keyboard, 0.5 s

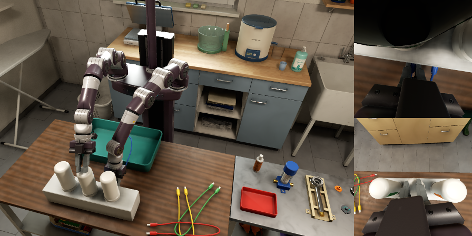R -376 885 661, -3 80 -60, -100 0 5, 20. L -276 1100 724, -7 96 -29, -97 0 24, 14. Base. Camera 1148, 2 66 75, 100 -3 0

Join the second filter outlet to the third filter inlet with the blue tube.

L> d1 r1 w2 x14
